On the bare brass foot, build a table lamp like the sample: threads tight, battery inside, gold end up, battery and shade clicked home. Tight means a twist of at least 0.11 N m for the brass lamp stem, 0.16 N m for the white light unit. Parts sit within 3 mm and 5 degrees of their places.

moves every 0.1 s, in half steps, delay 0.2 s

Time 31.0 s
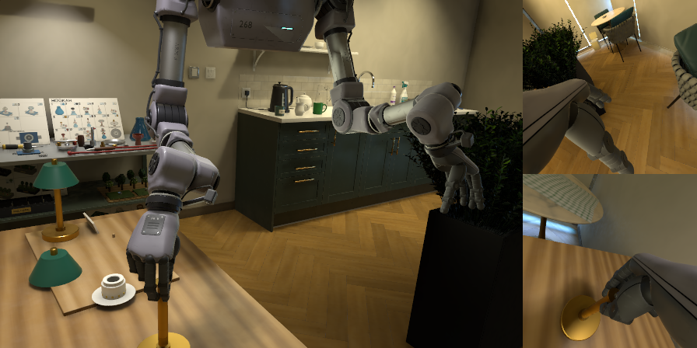C516 R462602406501600500475501403009t515534625i521558626m505558625r488542556l472539552e445543508 L616573460505598481414495449096t515512623i526395624m505394625r484394622l460398603e566536535

R498504498500602502500
R498504500500604502500
R498504500502606502500
R496504501502602502500
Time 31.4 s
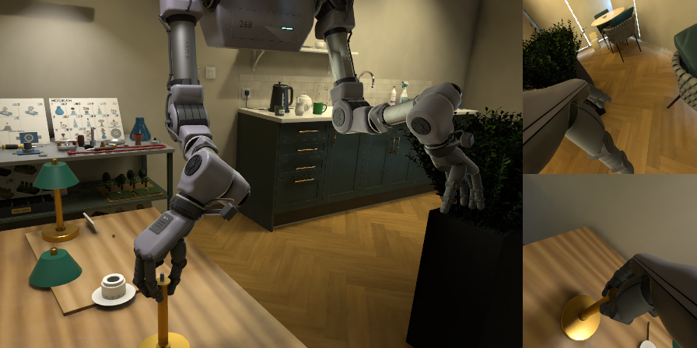C516 R462602406501600500420501439009t515534625i521558626m505558625r488542556l472539552e456542501 L616573460505598481414495449096t515512623i526395624m505394625r484394622l460398603e566536535

R496504501502602502500
R496502501502602502500
R496500501502590502500t502512496i500494498m500494497
R498498502502570502500t501500500i500500501m500499500
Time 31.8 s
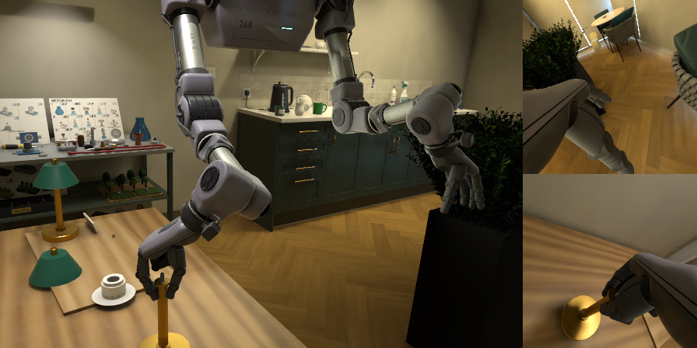C516 R462602406501600499401501511009t515534625i521558626m505558625r488542556l472539552e466534483 L616573460505598481414495450096t515512623i526395624m505394625r484394622l460398603e566536535

R498496502502546500500t500499500i500501500m500501500
R498498500502522500500
Rt500500499i500501499m500501499
R500498500i500502500
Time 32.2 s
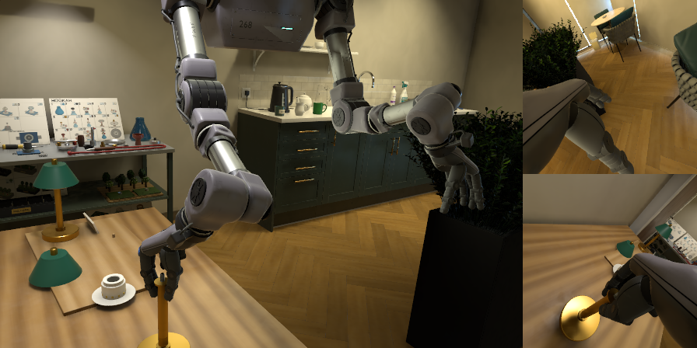C516 R461602406500600499415500553013t514531625i521559626m505559626r488542556l472539552e469525468 L616573460505598481414494450096t515512623i526395624m505394625r484394622l460398603e566536535

Rt501496500i501505500m500505500r500500501
Rt501495500i501506500m500506500r500499505l500499504
Rm500504500r500497506
Rt500499500r500498506l500499505
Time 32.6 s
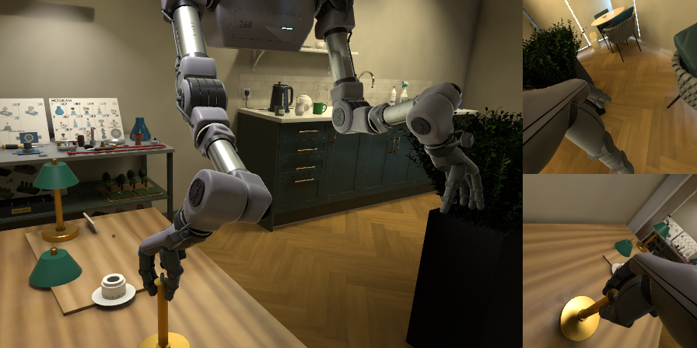C516 R461602406500600500416500554021t515528625i522563626m505564625r488542557l472539552e469524467 L616573460505598481414494450096t515512623i526395624m505394625r484394622l460398603e566536535

R500500500500490500500t500501500r500499505l500499504
R500500500500468500500t500502500r500500504
R502502500500442500500l500500502
R502502500500418500500
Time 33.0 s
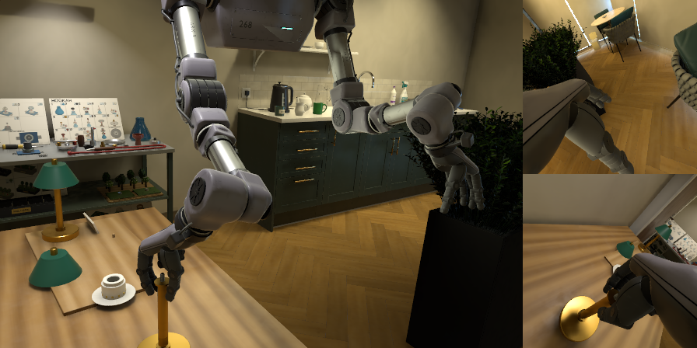C516 R461601406500600500410500544023t515527625i522566626m505565625r489540564l473538558e469527470 L616573460505598481414494450096t515512623i526395624m505394625r484394622l460398603e566536535

R502502500500404500500l500500501
R502502502498400500500
R500500502498398500500r500500501
R500500502498398500500
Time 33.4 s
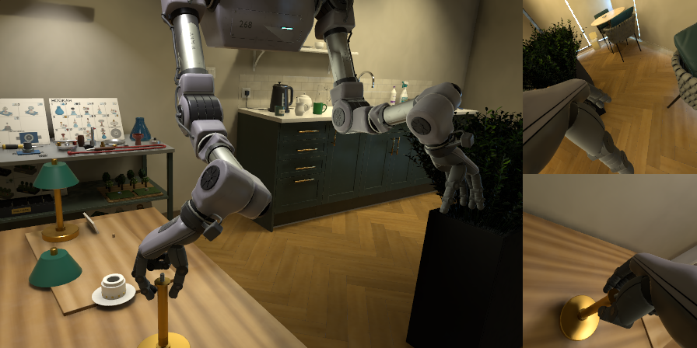C516 R462602406500600501402500479022t515528625i522566626m505565625r489540565l473538559e464537488 L616573460504598482414494450096t515512623i526395624m505394625r484394622l460398603e566536535

R500500500498398498500
R500500500498398498500
R500500500498398498500
R500498502498398498500
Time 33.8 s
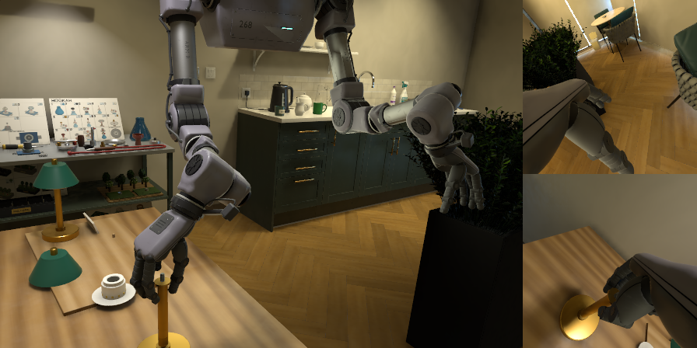C516 R462602406500600501435501424022t515528625i522566626m505565625r489540566l473538559e456542501 L616573461504598482414494450096t515512623i526395624m505394625r484394622l460398603e566536535

R500498502500404498500
R500500500500406498500
R500498500500408498500
R500498500500410498500
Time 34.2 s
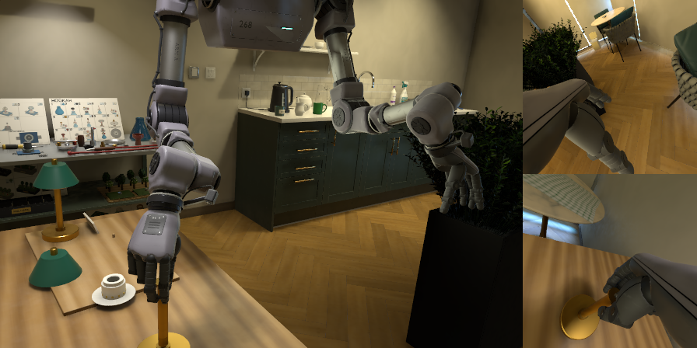C516 R462602407499600501512501401022t515528625i522566626m505565625r489540566l473538559e438542508 L616573460504598482414494450096t515512623i526395624m505394625r484394622l460398603e566536535

R498500500500412498500
R498500500502410498500
R498498498502410498500
R500498498502406498500
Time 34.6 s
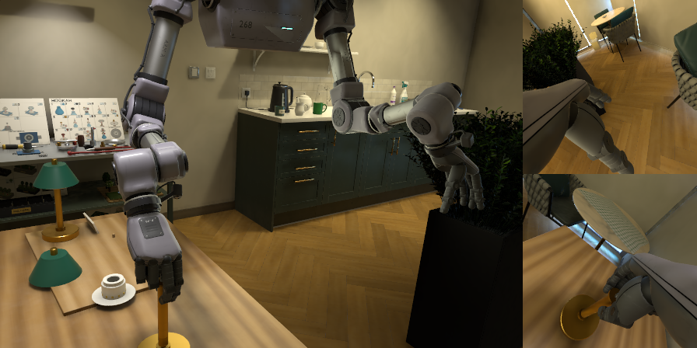C516 R462602407498600500571501429022t515528625i522566626m505565625r489540566l473538559e425539500 L616573460505598481414494450096t515512623i526395624m505394625r484394622l460398603e566536535

R498498500502402498500
R498496500502402498500
R498496498502400498500t500504500i500496500m500497500
R499498496504396499500t500505500i499494500m500495500
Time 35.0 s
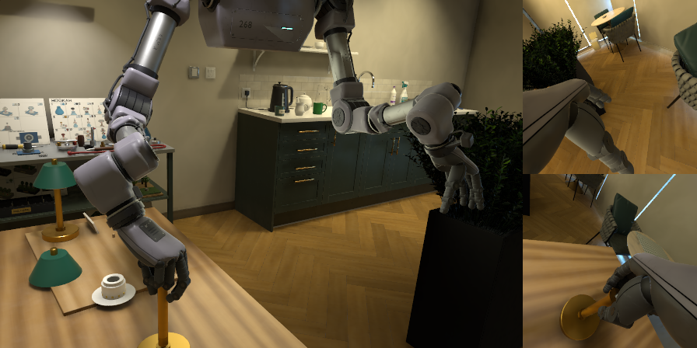C516 R462602407499600499599501483022t515528625i522566626m505565625r489540566l473538559e423534488 L616573460505598481414495450096t515512623i526395624m505394625r484394622l460398603e566536535

R502498498504408499500t500505500i499494500m500495500
R502496500502428500500t500505500i499494500m500495500
R500496502502452502500t500501500i499494500m500495500
R500498502502476502500t500502499i500497499m500499500
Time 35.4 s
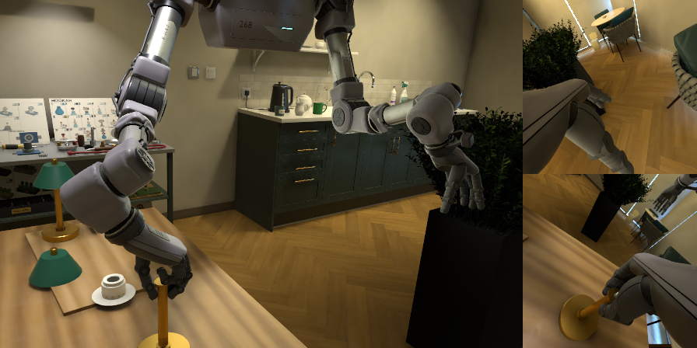C516 R461602407501600499583500556013t515532625i522560626m505560625r489540566l473538559e439526465 L616573460505598481414495450096t515512623i526395624m505394625r484394622l460398603e566536535

R500500500502504502500t501510497i500495498m500497498r500500499l500500499
R500502500500532502500t501519493i499492496m500494496r500500497l500500497
R500502502500558500500t502524491i499489496m500491495
R500504502500582498500r500500497
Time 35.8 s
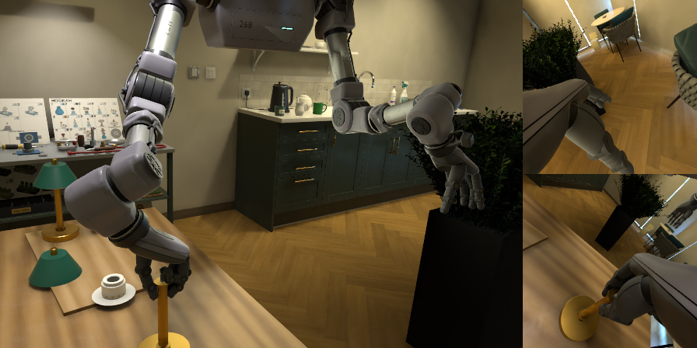C516 R461602407500600500581500559011t515533625i521558626m505559625r489540566l473538559e442524463 L616573460505598481414494450096t515512623i526395624m505394625r484394622l460398603e566536535

R502504502500596498500t503522492r500500497l500500498
R502504502500602500500r500500497l500500498
R502504502500602498500i499489496r500500497l500500498
R502504502500600498500r500500497l500501498
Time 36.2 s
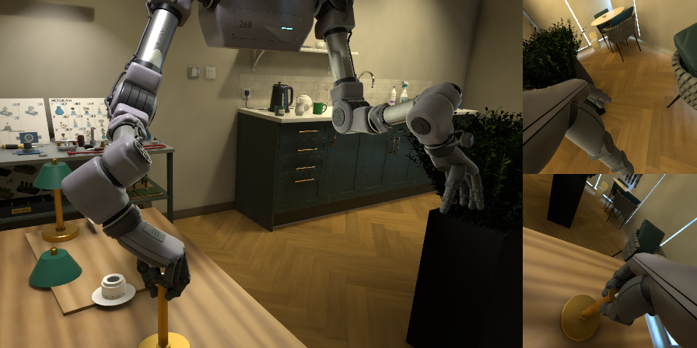C516 R461602407499600500600501501009t514534624i521558625m505559625r489540562l473538556e429531477 L616573460504598481414494450096t515512623i526395624m505394625r484394622l460398603e566536535

R502504500498598498500
R502504500498592500500t504521492r500501498l500501498
R502502500498590500500
R502504498498588500500
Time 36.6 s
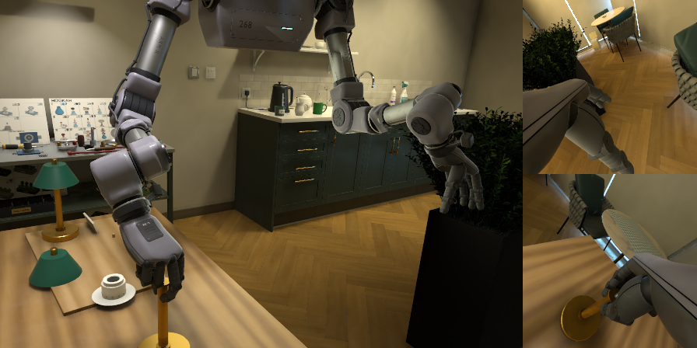C516 R462602407500600501570500428009t514534624i521558625m505559625r489540558l473539553e425538500 L616573461504598482414494449096t515512623i526395624m505394625r484394622l460398603e566536535

R500504498498590500500r500501499l500501498
R500502498500588502500
R500504498500592502500
R500504498500596502500r500501499
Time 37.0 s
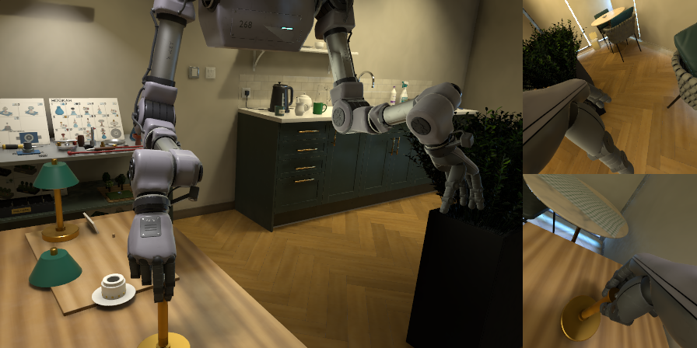C516 R462602407501600500519500402009t515534624i521558626m505559625r488541557l472539551e433542507 L616573460505598482414495449096t515512623i526395624m505394625r484394622l460398603e566536535

R500504498501598504500
R498504498501600504500
R498504500500602502500
R498504500500604502500
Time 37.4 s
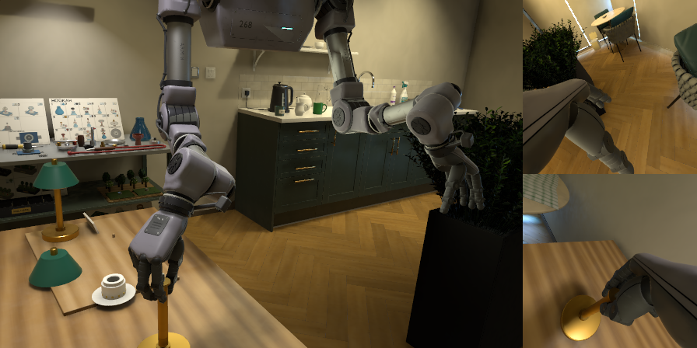C516 R462602406501600500443501418009t515534624i521558625m505559624r488542556l472540551e452543504 L616573460505598481414495449096t515512623i526395624m505394625r484394622l460398603e566536535

R498504500502602502500
R496502501502604502500
R496502501502604502500
R496500501502600502500
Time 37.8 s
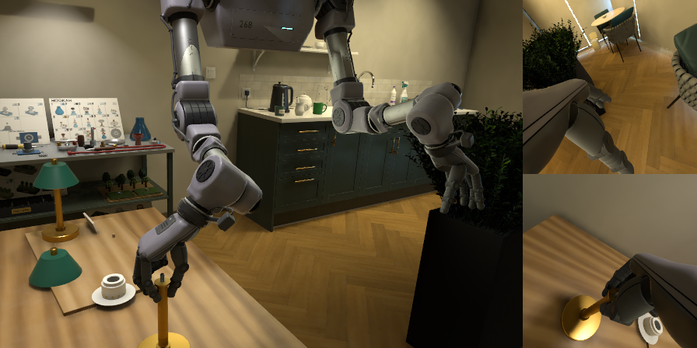C516 R462602406501600499402501481009t515534624i521558625m505559624r488542556l472540551e464537488 L616573460505598481414495450096t515512623i526395624m505394625r484394622l460398603e566536535

R496498501504594501500t502512496i500494498m500495498
R498496502504574501500t500501500i500499500m500499500
R498496502502550502500t500499500i500501500m500501500
hold
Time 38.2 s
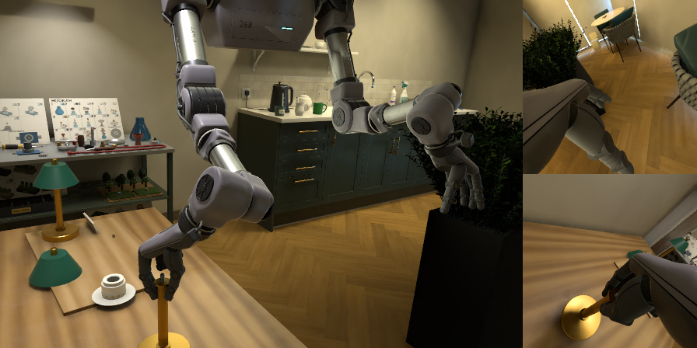C516 R461602406500600499408501540010t515533624i521558626m505559625r488542556l472540551e468529474 L616573460505598481414495450096t515512623i526395624m505394625r484394622l460398603e566536535

R500498500502506500500t501500500i500501500m500501500
Ri500501500m500501500
Rt500497500i500505500m500504500
Rt500496499i501506499m500505500r500499504l500499504
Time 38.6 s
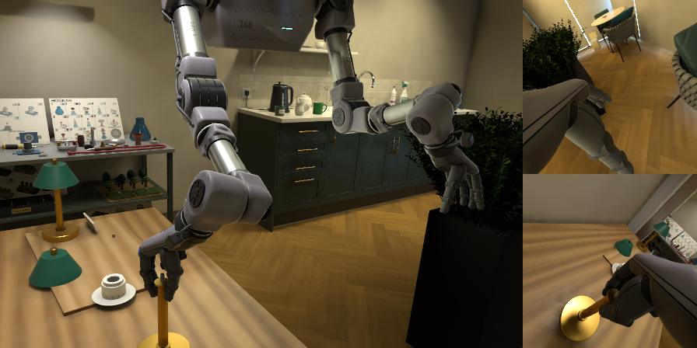C516 R461602406500600500416500554014t515531625i522559626m505560625r488542556l472540551e470524467 L616573461505598481414495450096t515512623i526395624m505394625r484394622l460398603e566536535

Rr500499505l501498505
R500500500500490500500t500499500r500500506l501498506
R500500500500470500500r500499505l500499505
R500502502500446500500r500499505
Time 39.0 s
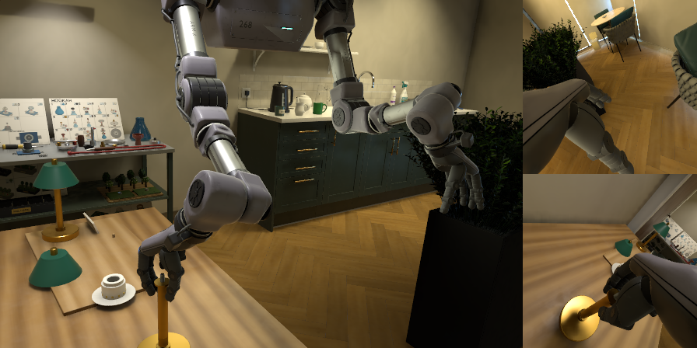C516 R461602406500600500414500552023t515527624i522565625m505565625r488541561l473538556e470524467 L616573460505598481414494450096t515512623i526395624m505394625r484394622l460398603e566536535

R502502500500420500500l500500502
R502502500498406500500
R502500502498400500500
R500500502498398500500
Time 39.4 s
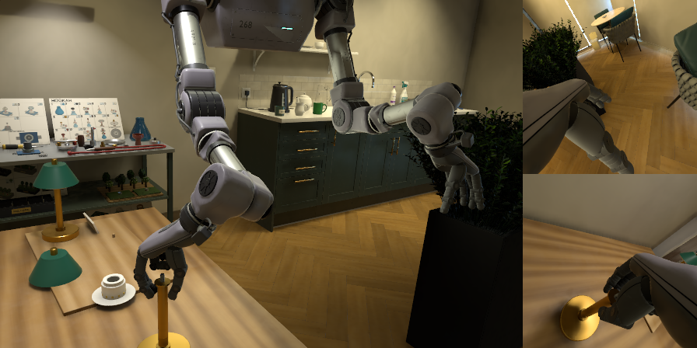C516 R462602406500600500400500500023t515528624i522566625m505565625r489540566l473537559e466534482 L616573460505598482414494450096t515512623i526395624m505394625r484394622l460398603e566536535

R500500500498400500500
R500500500498396500500
R500500502500398500500
R500500502500398498500
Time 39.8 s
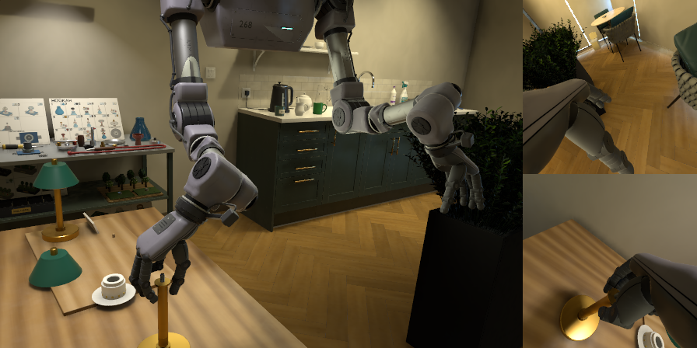C516 R462602406500600501427500431023t515528624i522566625m505565625r489540566l473537559e456542501 L616573460504598482414494450096t515512623i526395624m505394625r484394622l460398603e566536535

R500498500498398498500
R500498500498402498500
R500500500500404498500
R500500500500408498500
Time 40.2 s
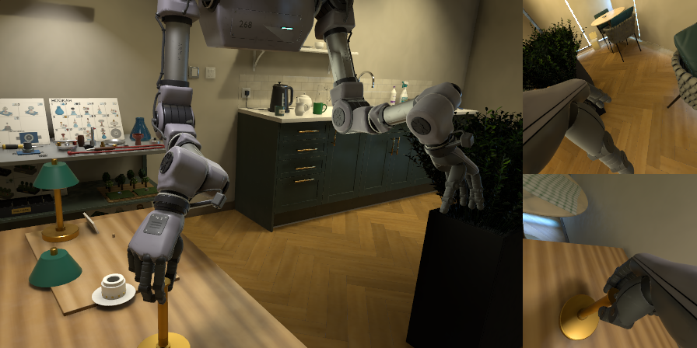C516 R462602407499600500493500400023t515528624i522566625m505565625r489540566l473537559e442543508 L616573461504598482414494450096t515512623i526395624m505394625r484394622l460398603e566536535

R500498500499410496500
R500498500501412496500
R500498500502412498500
R500498500502412498500
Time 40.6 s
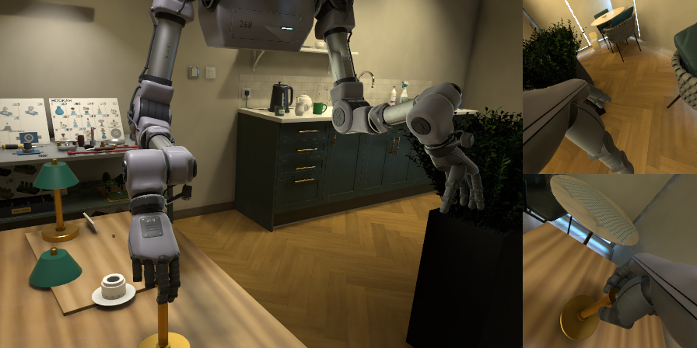C516 R462602407499600500551500414023t515528624i522566625m505565625r489540566l473537559e431541505 L616573461505598482414494450096t515512623i526395624m505394625r484394622l460398603e566536535

R498498500502408498500
R498498498502402498500
R498498498502400498500
R500498498502398500500t500503500i500499500m500498500
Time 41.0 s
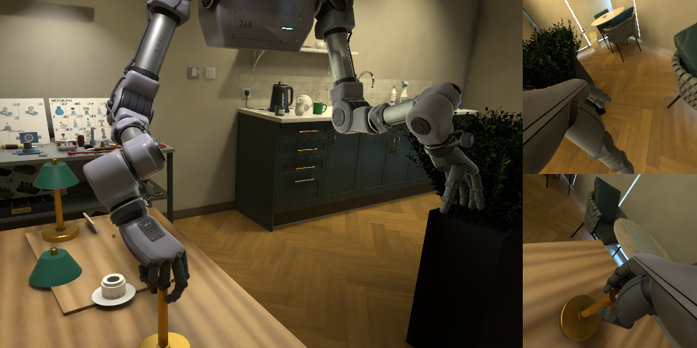C516 R462602407499600499593501463023t515528624i522566625m505565625r489540566l473537559e423536493 L616573460505598481414495450096t515512623i526395624m505394625r484394622l460398603e566536535

R498498498502400500500t500505500i500497500m500496500
R500496500504406499500t500505500m500496500
R500496500504426499500t500505500i500497500m500496500
R500496500502450502500t501500500i500497500m500496500
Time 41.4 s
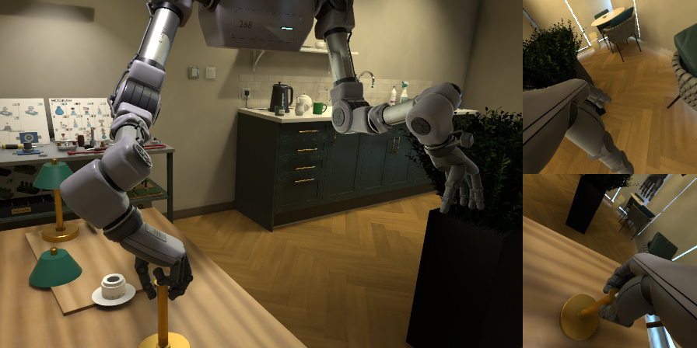C516 R461602407500600499590500544016t515532624i522563625m505562625r489540566l473537559e436528469 L616573460505598481414495449096t515512623i526395624m505394625r484394622l460398603e566536535

R502498500502474502500i500497501m500496501
R502500500502500502500t500499500i500497501m500501500
R500502502500530500500i500496500m500501500
R498504502500556500500i499493500
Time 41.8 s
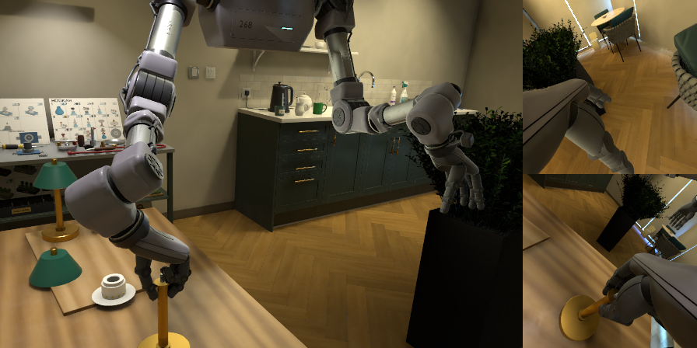C516 R461602407500600500578500562014t516531625i522560626m505559626r489540566l473537559e443524462 L616573460505598481414495450096t515512623i526395624m505394625r484394622l460398603e566536535

R501504504500578500500t500507498i500496499m500496499
R502502500500596500500t501516495i499493497m500492497r500500498l500500498
R502502500500604498500t502522492i499490495m500489495r500500497
R502500500500602498500m500489495l500500497
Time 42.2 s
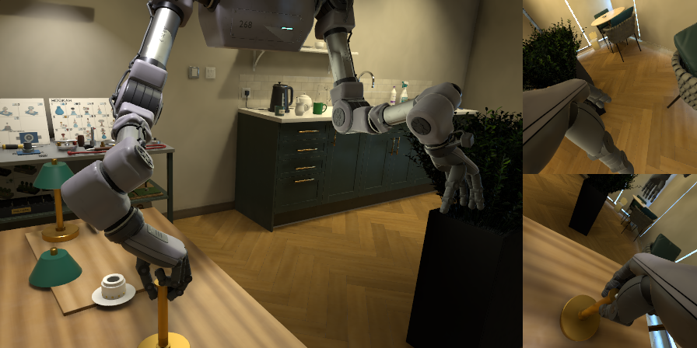C516 R462603407499600500598501522011t515532624i521557626m505560625r489540566l473537559e433529472 L616573460504598481414494450096t515512623i526395624m505394625r484394622l460398603e566536535

R502500500498598498500t503521493m500489495r500500497
R502500498498598498500r500500497l500500498
R500500498498594498500l500500498
R500500498498592498500m500488495r500500497l500500498
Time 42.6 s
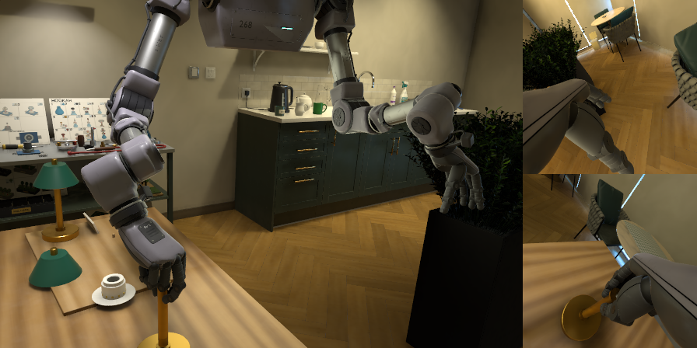C516 R462603407499600501582501443009t514534624i521556625m505559625r489541561l473537556e423537495 L616573461504598482414494450096t515512623i526395624m505394625r484394622l460398603e567536535

R500500498498590500500
R500500498498588502500t503519493r500501497l500501498
R500500498498588502500
R500500498500590500500
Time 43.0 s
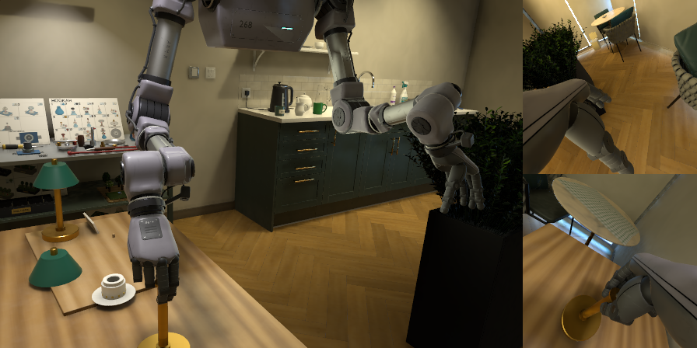C516 R462603407500600501529500404009t515534624i521557625m505560625r488541558l473538553e434542507 L616573460505598482414495449096t515512623i526395624m505394625r484394622l460398603e566536535

R498500498500594500500r500501499l500501499
R498500498500602502500
R498500498501604504500
R498500498500602502500m500488494r500501499l500501499
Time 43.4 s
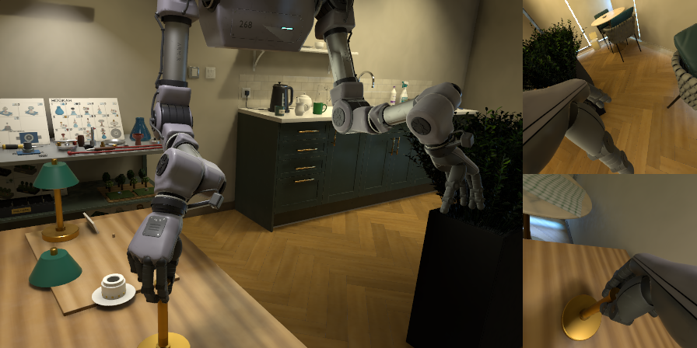C516 R462603406501600501469501405009t515534624i521557625m505559625r488542557l473539552e444543508 L616573460505598481414495450096t515512623i526395624m505394625r484394622l460398603e566536535

R496500501500602502500
R496500501500602502500
R498500500500602502500
R498500500502600502500
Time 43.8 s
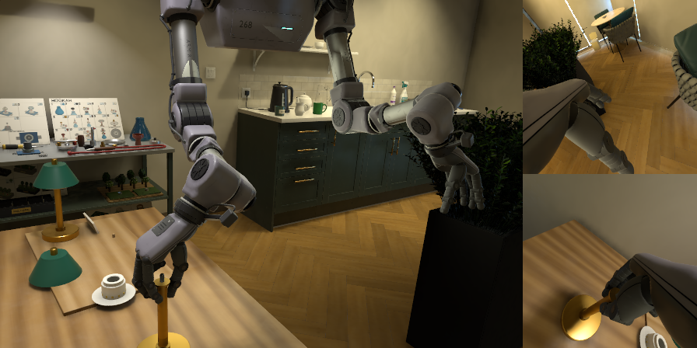C516 R462603406501600499408501461009t515534624i521557625m505559625r488543556l472540551e462539493 L616573460505598481414495450096t515512623i526395624m505394625r484394622l460398603e566536535

R498498502502600502500
R498496502502592500500t501512496i500494498m500493497
R498494502502574500500t500502500i500499500m500499500
R500492500500550500500t500499500i500501500m500501500
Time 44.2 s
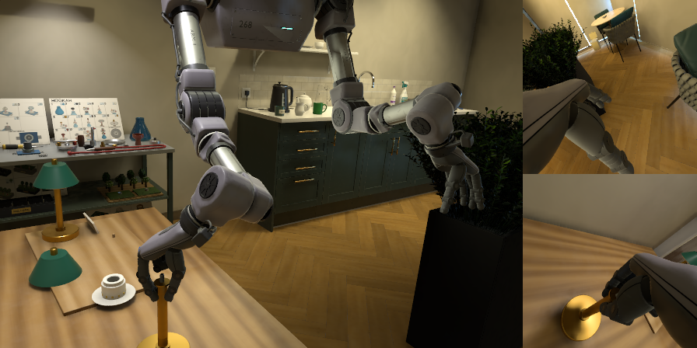C516 R461603406500600500406500534009t515534624i521557625m505559625r488543556l472540551e469529473 L616573460505598481414495450096t515512623i526395624m505394625r484394622l460398603e566536535

R502494500500524500500
Rt500500499i500501499m500500499
Rt500499499m500500499
Rt500496500i500503500m500503500
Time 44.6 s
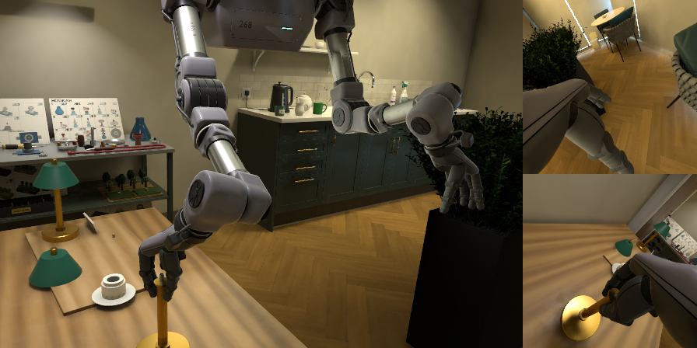C516 R461602406500600500416500554013t515532624i522559626m505562626r488543556l472540551e470524467 L616573460505598481414494450096t515512623i526395624m505394625r484394622l460398603e566536535

Rt500495500i501506500m500505499r500498504l500499503
Rt500497501i501507500m500504500r500499505l500499504
R500500500500488500500i500504500m500501500r500499505l500499504
R500500498500466500500i500501500r500499506l500499505
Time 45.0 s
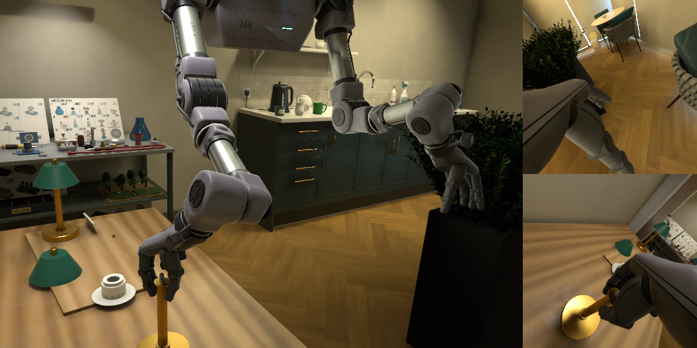C516 R461602406500600500416500554022t515528624i522565625m505566625r488542559l473539553e470524467 L616573460505598481414494450096t515512623i526395624m505394625r484394622l460398603e566536535

R500502500500438500500i500499500
R500502502500416500500r500499504l500499503
R500502502500404500500l500499502
R500500502498400500500
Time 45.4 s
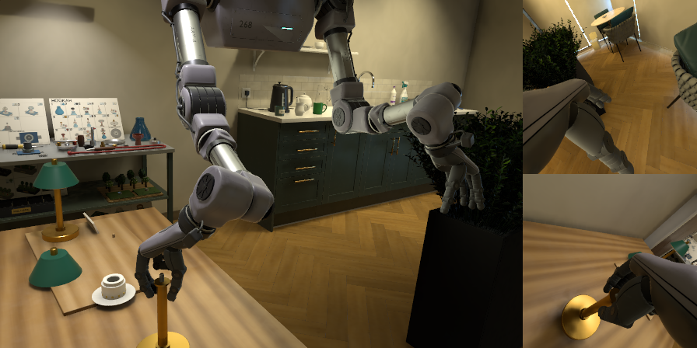C516 R461602406501600500403501523022t515528625i522566625m505565625r489541564l473538558e469529474 L616573460505598481414494450096t515512623i526395624m505394625r484394622l460398603e566536535

R500500502498398500500
R500500502498398500500
R500500500498396500500
R498500500498398498500
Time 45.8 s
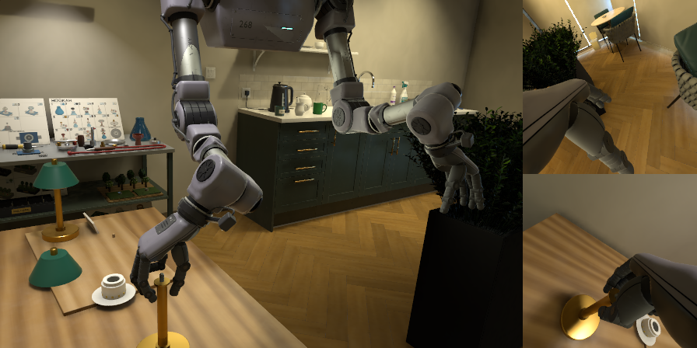C516 R462602406500600501418501443022t515528625i522566625m505565625r489540566l473537560e459541498 L616573461504598482414494450096t515512623i526395624m505394625r484394622l460398603e566536535

R498500502498398498500
R498498502498400498500
R500498502498404498500
R500498500500408498500
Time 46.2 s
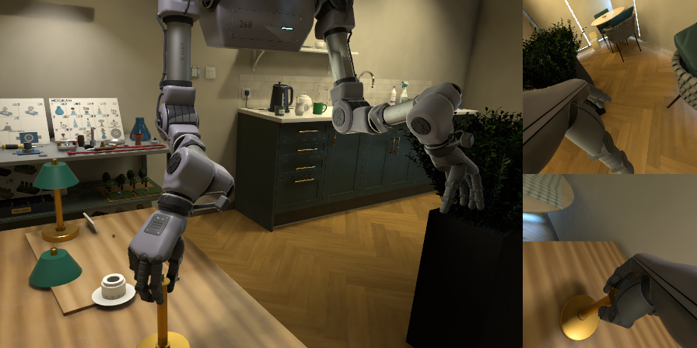C516 R462602407499600501471501404022t515528625i522566625m505565625r489540566l473537560e448543507 L616573460504598482414494450096t515512623i526395624m505394625r484394622l460398603e566536535

R498498500500410498500
R498498500500410498500
R498500502500412498500
R500498500502412498500
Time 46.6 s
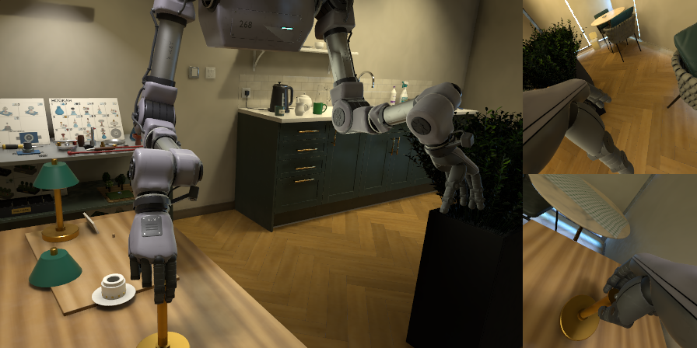C516 R462602407499600500538500407022t515528625i522566625m505565625r489540566l473537560e433542507 L616573460504598481414494450096t515512623i526395624m505394625r484394622l460398603e566536535

R498498498502410498500
R498498498502406498500
R498498500502402498500
R500496498502400498500
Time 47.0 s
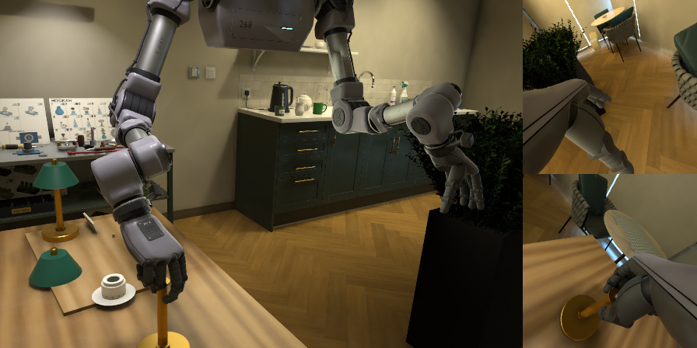C516 R461602408499600499587501451022t515528625i522566625m505565625r489540566l473537560e423537496 L616573460505598481414495450096t515512623i526395624m505394625r484394622l460398603e566536535

R498496498502398500500t500504500i500497500m500496500
R498498498502398500500t500506500i500496500m500495500
R500498500504408499500t500506500i500496500m500495500
R502496500504430499500t500506500i500496500m500495500
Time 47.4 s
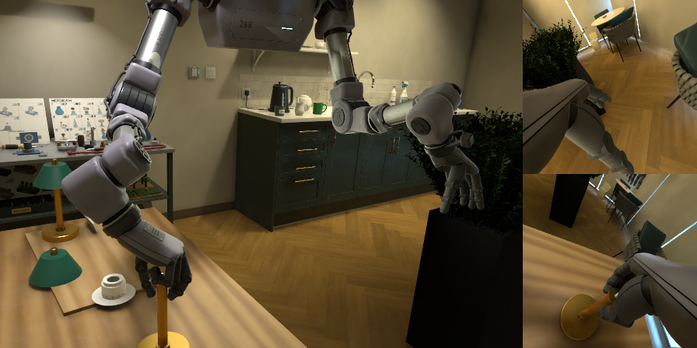C516 R461602408499600498597501523019t515530625i522564625m505563625r489540566l473537560e428532478 L616573460505598481414495450096t515512623i526395624m505394625r484394622l460398603e566536535

R502496500502454502500t500500499i500496500m500495500
R502498500502480502500t500500499i500496500m500500499
R500500502502508502500i500495500m500501499
R500502502500536500500t500507499i500499500m500497499
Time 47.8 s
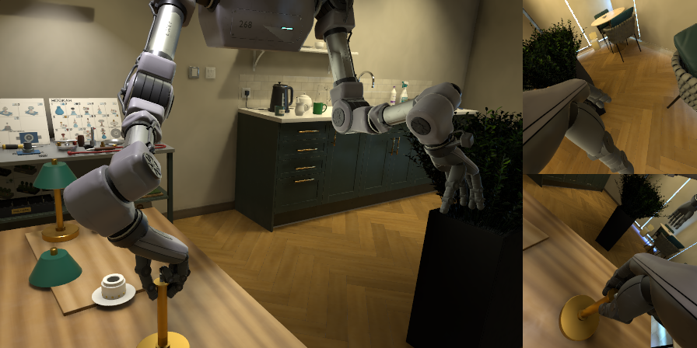C516 R461602408500600500577500564013t515531625i521559625m505559626r489540566l473537560e442524463 L616573460505598481414495450096t515512623i526395624m505394625r484394622l460398603e566536535

R500504502500566500500t501515496i500496498m500492498r500500498l500501498
R500506500500590500500t502520494i500494497m500490497r500500497l500500497
R502506502500604500500t503520493i499492497m500490496
R502504502500610498500t503521492i499491496m500489495r500500497l500500498
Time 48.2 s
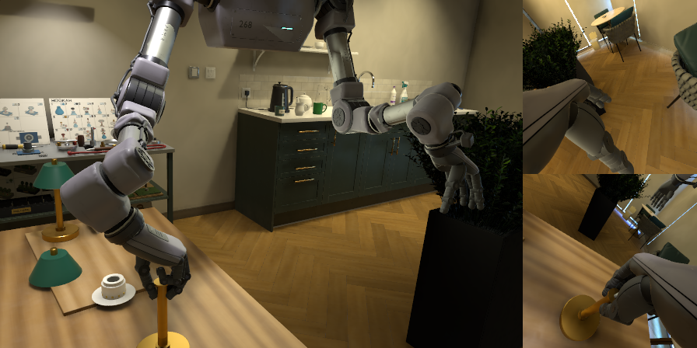C516 R461603407499600500597501524010t515533624i521558625m505558626r489540564l473538558e431530474 L616573460504598481414494450096t515512623i526395624m505394625r484394622l460398603e566536535

R502504502500608498500t503522492i499490496r500500497l500500498
R502504502498606498500l500500498
R502504502498602498500r500500497l500500498
R502504500498596500500
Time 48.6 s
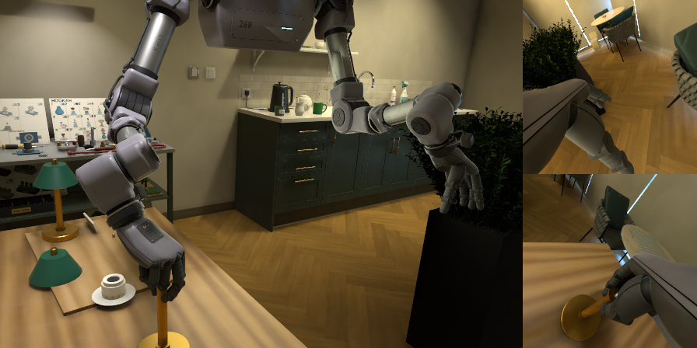C516 R461603407499600501590501456009t515534624i521558625m505558626r489540561l473538555e423535490 L616573460504598481414494450096t515512623i526395624m505394625r484394622l460398603e567536535

R502504500500596500500r500501497l500501498
R502502500500596500500
R500504500498596502500
R500504498498596502500m500488494r500501499l500501498
